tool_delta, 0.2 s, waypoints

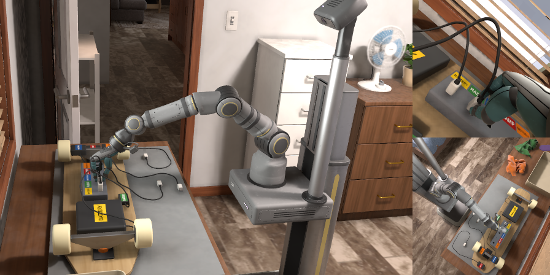R -296 763 1431, -6 99 -16, -96 -10 -25, 3, tips 13 26 104, 14 46 106, 5 38 53. Base. Camera 842, 3 38 92, 100 -8 0

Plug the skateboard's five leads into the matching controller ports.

R500501502500500500497t501510497i502489496m500500500 B500500500
